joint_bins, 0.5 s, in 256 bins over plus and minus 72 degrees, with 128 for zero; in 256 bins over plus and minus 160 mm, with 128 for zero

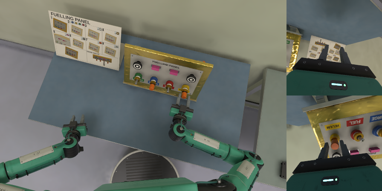R joints 15 42 -55 128 -36 -87 81, 518 -243 188, 89 -32 -31, 34 94 0, 38. L joints 58 75 -104 136 -6 -61 96, 459 321 162, 77 0 -64, 0 100 1, 38. Torso joints 807. Base. Camera 239 -5 1324, 26 -2 -97, -8 -100 0

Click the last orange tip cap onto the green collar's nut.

126 142 129 144 141 124 118 88 128 128 128 128 128 128 128 87 129 128 128 128
